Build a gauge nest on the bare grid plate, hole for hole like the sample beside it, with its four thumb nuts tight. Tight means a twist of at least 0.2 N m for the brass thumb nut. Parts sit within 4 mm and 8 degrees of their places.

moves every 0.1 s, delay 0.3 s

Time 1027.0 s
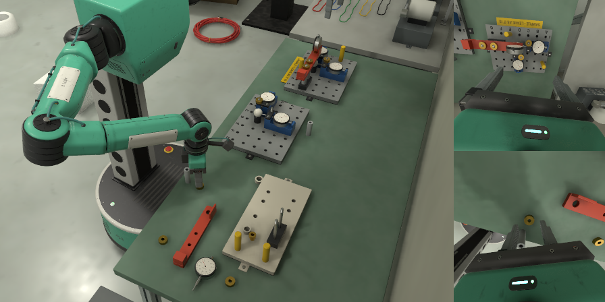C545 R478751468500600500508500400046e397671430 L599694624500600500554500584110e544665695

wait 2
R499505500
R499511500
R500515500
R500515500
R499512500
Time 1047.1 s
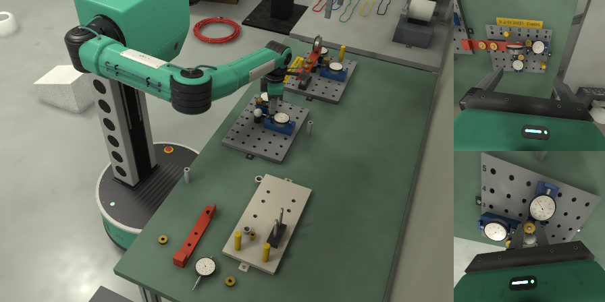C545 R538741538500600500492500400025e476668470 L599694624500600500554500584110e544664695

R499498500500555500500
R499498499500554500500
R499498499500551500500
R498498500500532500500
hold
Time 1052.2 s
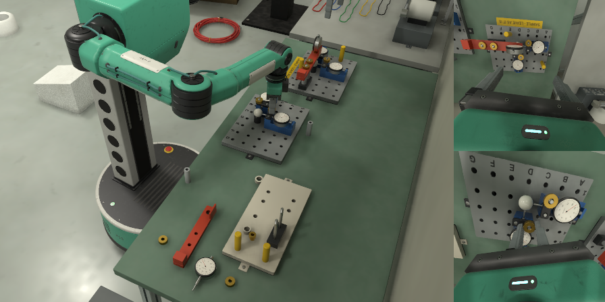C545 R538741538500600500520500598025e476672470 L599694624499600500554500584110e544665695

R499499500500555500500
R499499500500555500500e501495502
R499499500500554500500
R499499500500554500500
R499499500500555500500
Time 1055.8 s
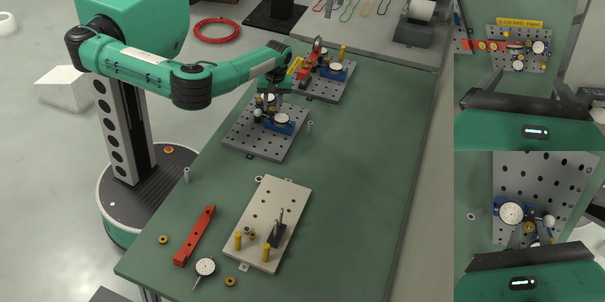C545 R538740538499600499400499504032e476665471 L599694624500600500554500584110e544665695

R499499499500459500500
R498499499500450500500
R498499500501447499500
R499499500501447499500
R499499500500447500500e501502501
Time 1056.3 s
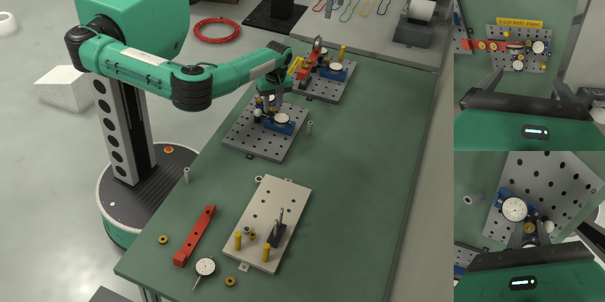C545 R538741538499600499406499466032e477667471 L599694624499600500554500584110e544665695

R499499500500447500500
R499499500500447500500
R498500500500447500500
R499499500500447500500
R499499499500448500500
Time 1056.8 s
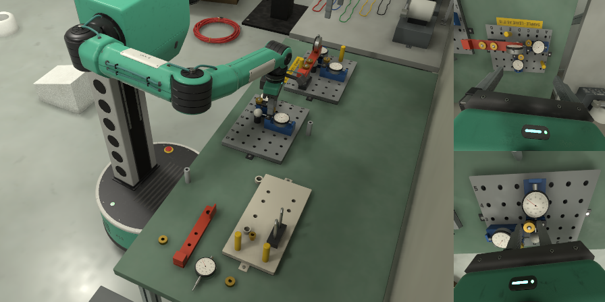C545 R538741538500600499479499402032e476668470 L599694624500600500554500584110e544665695

R499499500501448500500
R498499500501447500500
R498499499500447499500e500501500
R498499499500447500500
R499499500500447500500
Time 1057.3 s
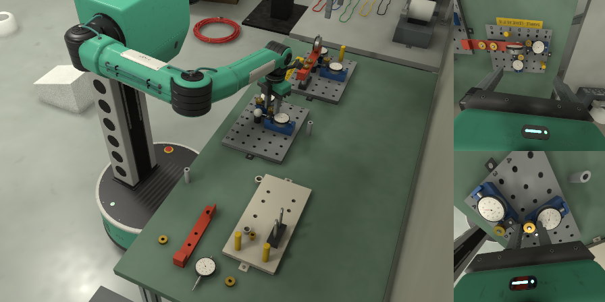C545 R538741538500600500571500430032e476670470 L599694624499600500554500584110e544665695

R499499500500448500500
R498499500500447500500
R498499500501447500500
R499499500501447500500
R499499500500447500500
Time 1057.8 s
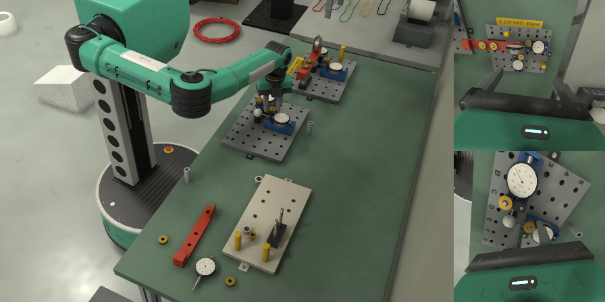C545 R538741538500600499597500523032e476671470 L599694624500600500554500584110e544665695

R499499500500447500500e503499504
R499499500500447500500
R499499499500448500500
R498499499500460500500
R498499500500480500500
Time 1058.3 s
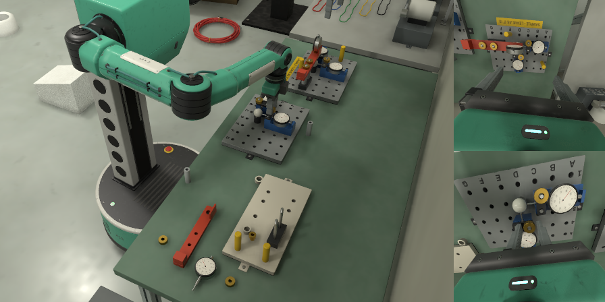C545 R538741538499600500532500595032e476671470 L599694624500600500554500584110e544665695

hold
R499499500
R499499499500501500482
hold
hold
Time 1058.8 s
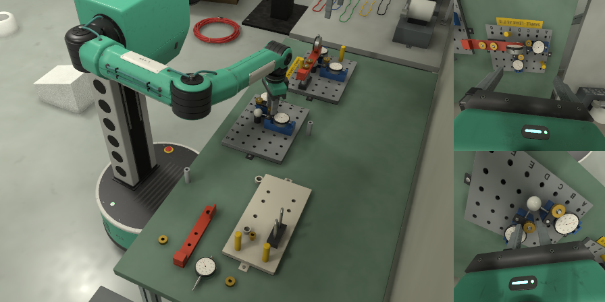C545 R538741538499600500474500597032e476672470 L599694624500600500554500584110e544665695

hold
R499499500500512499500
R499499500500534499500
R499499500500550500500
R499499500500554500500
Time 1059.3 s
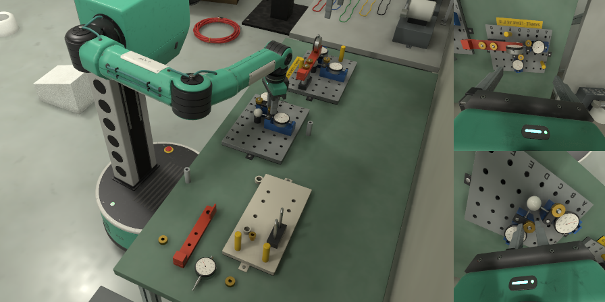C545 R538741538499600500475500597024e476672470 L599694624500600500554500584110e544665695

R499499499500554500500
R499499499500554500500e501495502
R498499499500555500500 Le502499497
R498499499499555500500e500499500
R498499499499554500500
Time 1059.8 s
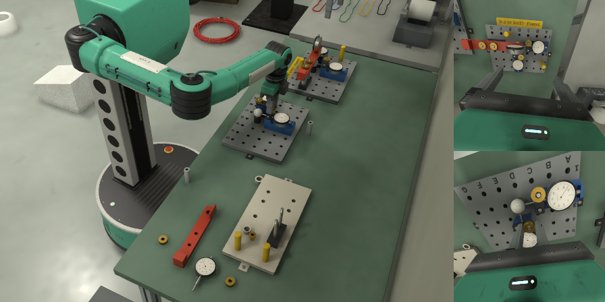C545 R538741538499600500557500582024e476672470 L599694624500600500554500584110e544665695

R498499499499555500500
R498499499500555500500
R498499499500554500500
R498499499500554500500
R498499499499555500500
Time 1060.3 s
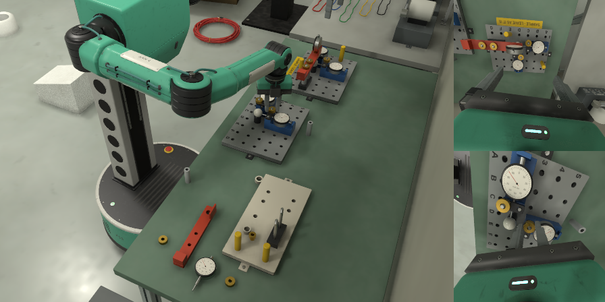C545 R538741538500600500600500491024e476670470 L599694624499600500554500584110e544665695

R498499499499555501500e501495502
R498499499500554500500
R498499500500554500500
R498499500499555500500
R498499500499554500500
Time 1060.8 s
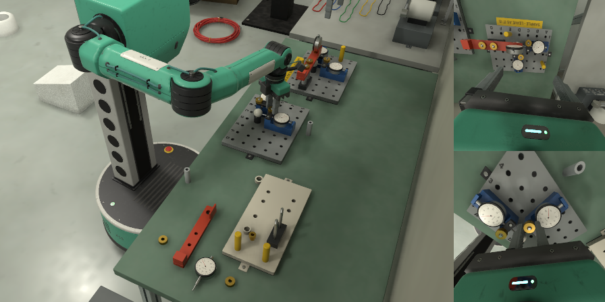C545 R538741538500600500543500410024e476669470 L599694624499600500554500584110e544665695

R498498499500554500500
R498498500500555500500
R498498500500554500500e501495502
R498498500500554501500
R498498500500555501500
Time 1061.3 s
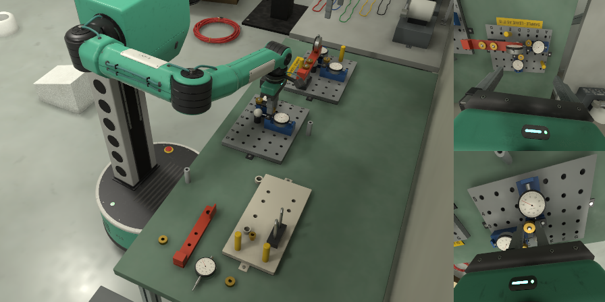C545 R538741538500600500444500417024e476668470 L599694624499600500554500584110e544665695

R498498500500542500500
R498498500500520500500
hold
hold
R498498500500500500510
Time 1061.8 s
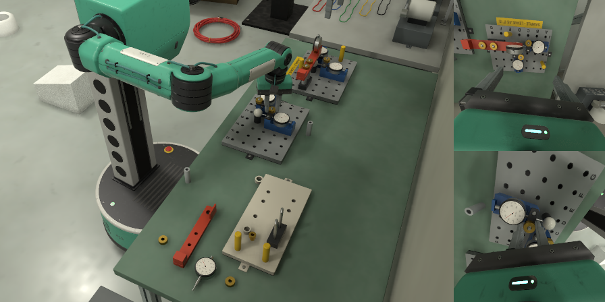C545 R538741538500600500400500499024e476666471 L599694624499600500554500584110e544665695

R498498500500500500507
hold
hold
R499500499500496500500
R499500499500477500500
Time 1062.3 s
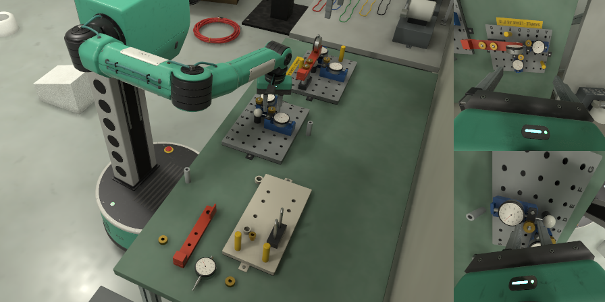C545 R538741538500600500400500504032e476666471 L599694624500600500554500584110e544665695

R499499500500456500500
R499499500500447500500
R499499500500446500500
R499499499500446500500
R498499499500445500500
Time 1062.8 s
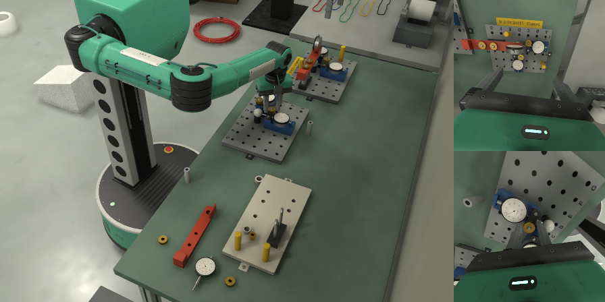C545 R538741538500600500405499469031e476667471 L599694624499600500554500584110e544665695

R498499500500445500500e499501499
R499499500501446499500
R499499500501446500500
R498499500500446500500
R499499500500445500500
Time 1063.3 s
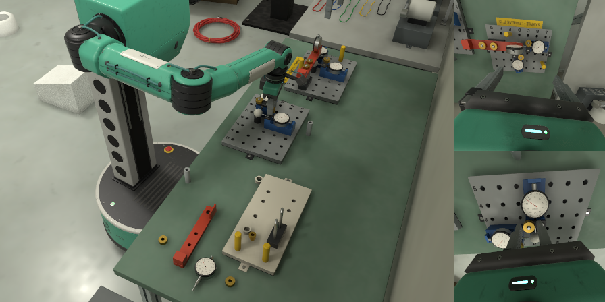C545 R538741538500600499478499402031e476668470 L599694624500600500554500584110e544665695

R499499500500446500500
R499499500500446500500
R498499500501445500500e500501500
R498499499501446500500
R499499499500446499500
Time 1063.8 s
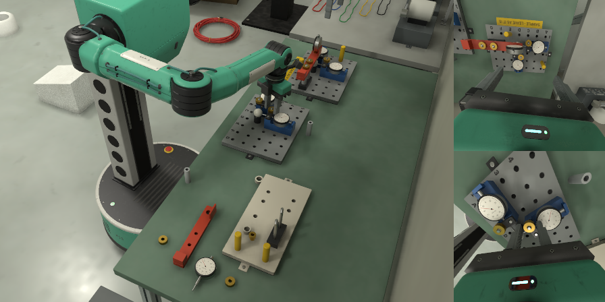C545 R538741538500600499573500432031e476670470 L599694624500600500554500584110e544665695

R499499500500445500500
R499499500500445500500
R499500500500446500500
R498500500500446500500
R498499500500446500500
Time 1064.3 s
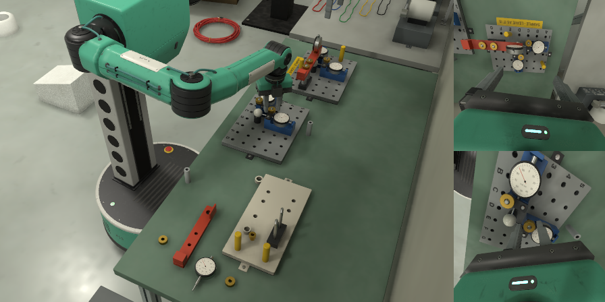C545 R538741538500600500596500529031e476671470 L599694624500600500554500584110e544665695

R499499499500446500500
R499499499500445500500e500499500
R499499500500449500500 Le502500497
R498499500500468500500
hold
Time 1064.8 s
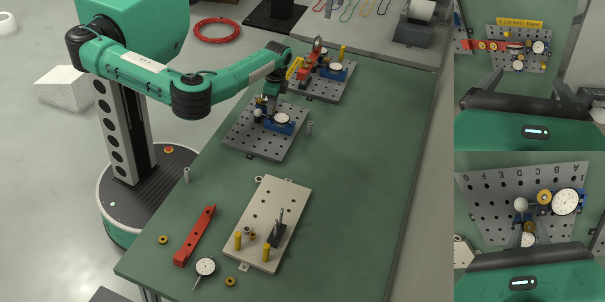C545 R538741538500600499524501597031e476672470 L599694624500600500554500584110e544665695

hold
R499499500500500500482
R499499500
hold
hold
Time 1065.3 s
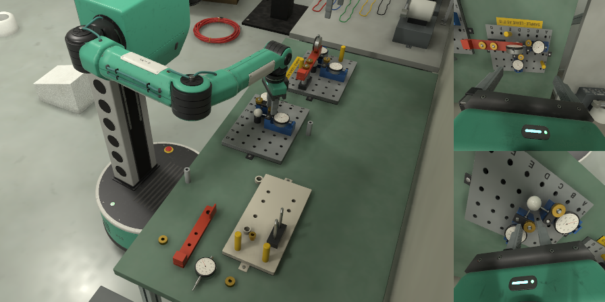C545 R538741538500600499475500597031e476672470 L599694624500600500554500584110e544665695

R498499499500504500500
R498499499500521500500e500498500
R499499500500539500500 Le502502498
R499499500500547500500
R499499500500549500500
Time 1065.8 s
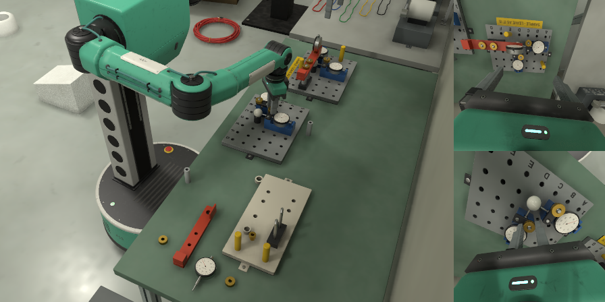C545 R538741538499600499477501597025e476672470 L599694624500600500554500584110e544665695

R499499499500548500500
R499499499500548500500e500497500
R499499499500549500500
R498499499500549500500
R498499499499548500500
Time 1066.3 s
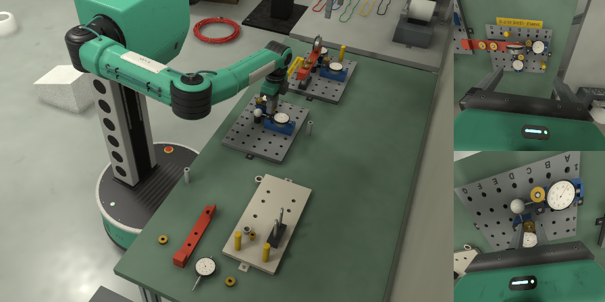C545 R538741538499600500557501582025e476672470 L599694624500600500554500584110e544665695

R498499499499548500500
R498499499499549500500
R498499499500549500500e502497503
R498499499500549500500
R498499499499548500500
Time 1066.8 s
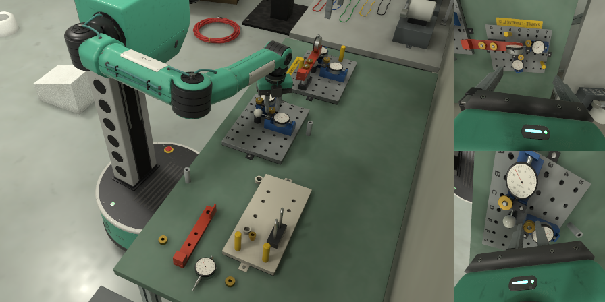C545 R538741538500600500600500503025e476671470 L599694624499600500554500584110e544664695

R498499499499548500500
R498499499500549500500
R498499499500548500500
R498499500499547500500
R498499500499542500500
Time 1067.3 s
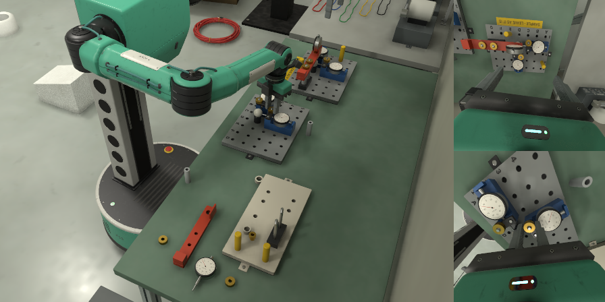C545 R538741538500600500562500422025e476669470 L599694624500600500554500584110e544665695

R499499500500537500500
R499499499500534500500
R499499499500531500500
R499499499500520500500
hold
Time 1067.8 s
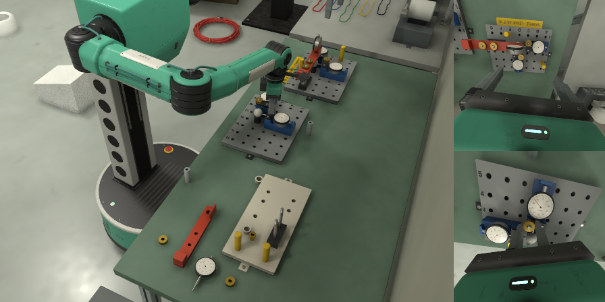C545 R538741538500600500485500401025e476669470 L599694624500600500554500584110e544665695

hold
R498499499499501500510
R498499499499501500507
hold
R499499500
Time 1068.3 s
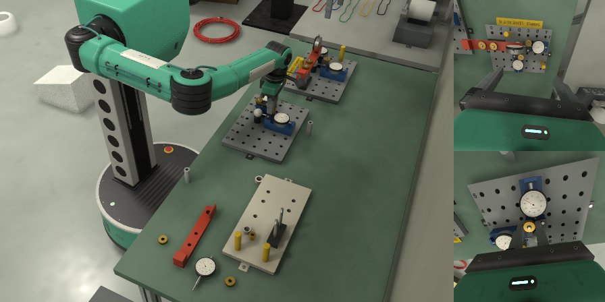C545 R538741538500600500457500410025e476669470 L599694624500600500554500584110e544665695

hold
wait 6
R499500500
hold
hold
hold
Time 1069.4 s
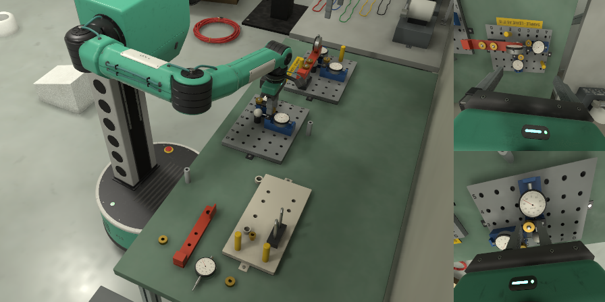C545 R538741538499600499456499410032e476668470 L599694624500600500554500584110e544665695

R498491500
R498483497500500500536
R498480487
R498480474
R497485460
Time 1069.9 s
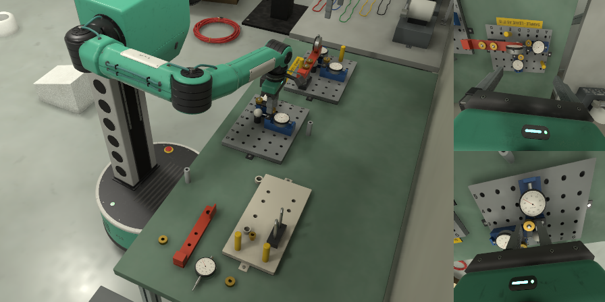C545 R538739538499600499456499410032e476668470 L599694624499600500554500584110e544665695

R497490451e477494475
R497493448e475495475
R497494447
R497495448500499500500
R497494448
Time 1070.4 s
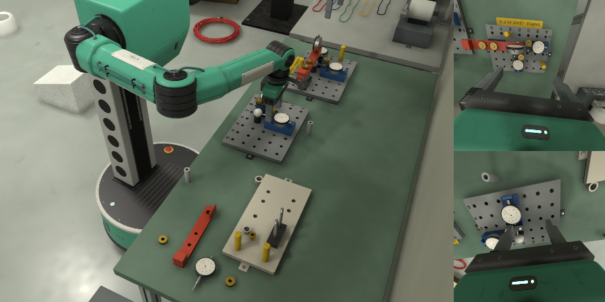C545 R537731518500600499456499410068e468663461 L599694624500600500554500584110e544665695

R497494447
R497494447
R497495447
R497495448
R497495448
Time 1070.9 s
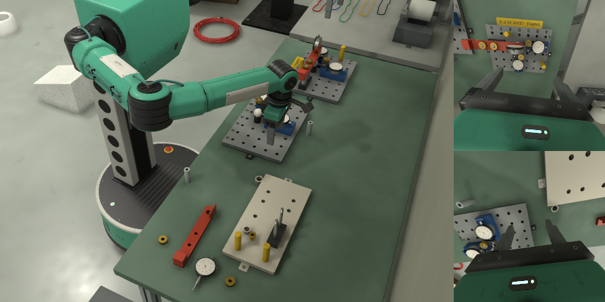C545 R536728489499600500457499410068e454663449 L599694624500600500554500584110e544666695

R497494448
R497494447e489499494
R497495447e493499496
R497495447e494502497
R497495448e499501499
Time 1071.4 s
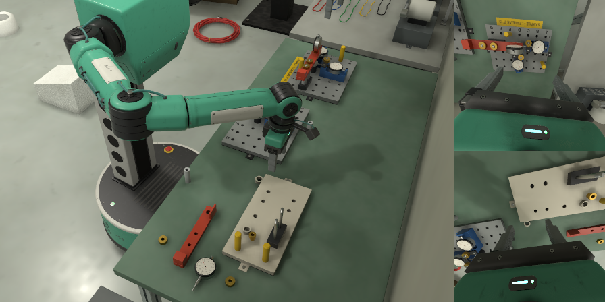C545 R535726460499600500457499410068e444664443 L599694624500600500554500584110e544666695

R498494449e501501501
R498495452
R497498459
R497502468
R498506480
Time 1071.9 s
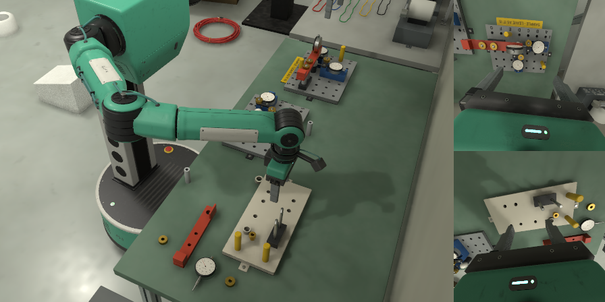C545 R534723431499600500457499410068e441663441 L599694624500600500554500584110e544665695

R499507490
R499504496
hold
hold
R499505501500500499500
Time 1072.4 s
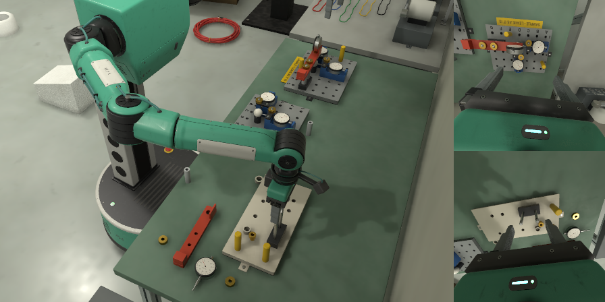C545 R533726419499600500457499410068e442666442 L599694624500600500554500584110e544666695

R499512502
R499519501
R498524500
R498527500
R499527501
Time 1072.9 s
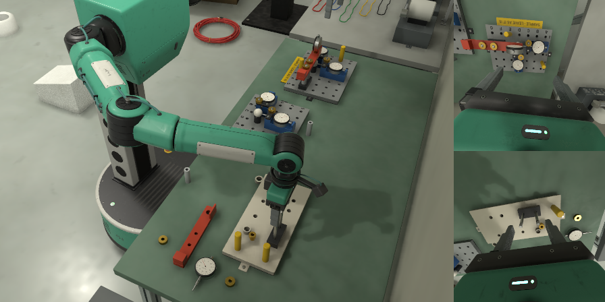C545 R533730419500600499457499410068e442667442 L599694624500600500554500584110e544666695

R499524501
R498520500
R499513500
R499508500
R498504500
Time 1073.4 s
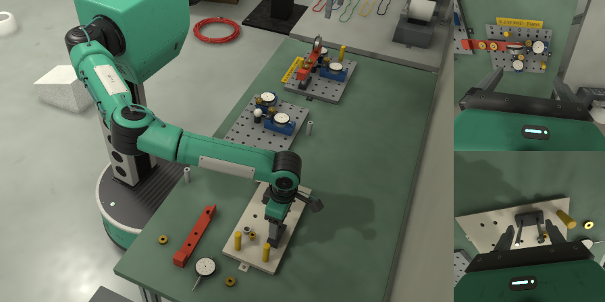C545 R533744419499600499457499410068e443674442 L599694624500600500554500584110e544666695

hold
hold
R499498500500500500468
hold
hold
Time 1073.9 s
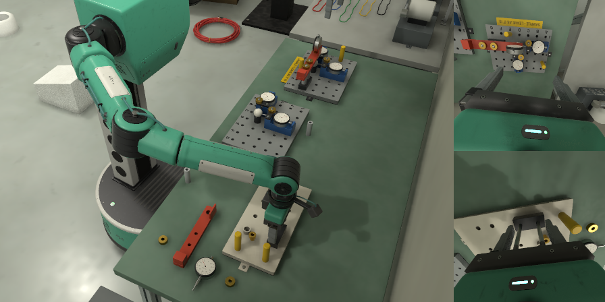C545 R533748419500600499457499410068e443676442 L599694624500600500554500584110e544666695

hold
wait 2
R499494500
R499488501
R498481505
R496480512
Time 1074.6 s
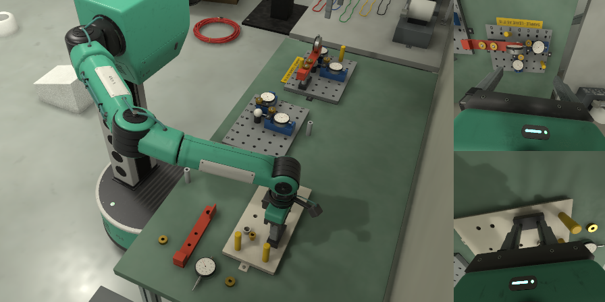C545 R533747419499600499457499410048e443676442 L599694624500600500554500584110e544666695

R494482526
R491487539
R490492547
R489496550e493495497
R489498551e497493499
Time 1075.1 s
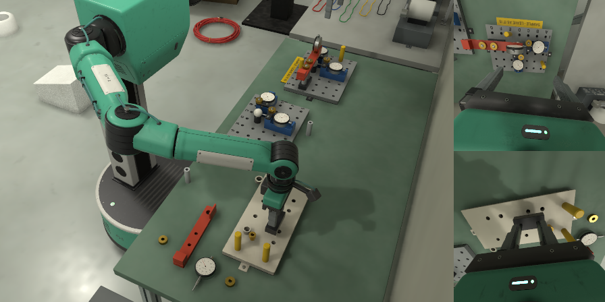C545 R532740427500600499457499410048e440672440 L599694624500600500554500584110e544666695

R489498552
R489498552
R489497551
R489498551
R489498551
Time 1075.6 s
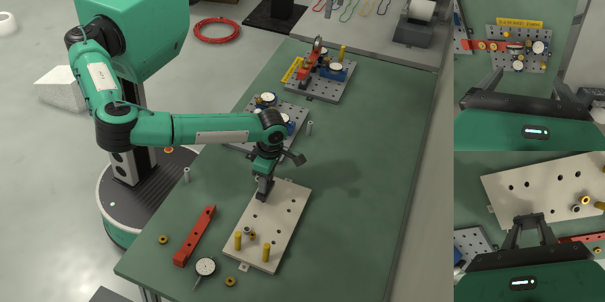C545 R527739455500600499457499410048e436669438 L599694624499600500554500584110e544665695

R490498552
R490498551
R489498551
R489498551e521497512
R489498549e522498513
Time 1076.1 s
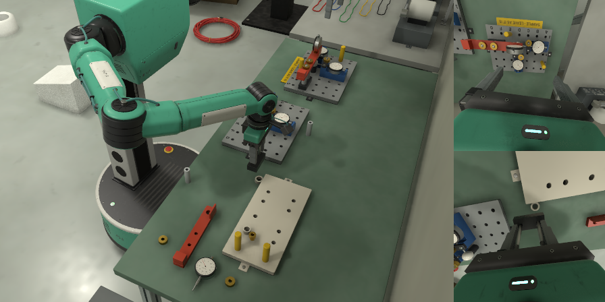C545 R522739483500600499457499410048e439668440 L599694624499600500554500584110e544665695

R490498545e522499514
R491501538e518500512
R493504529
R495506518
R497506509
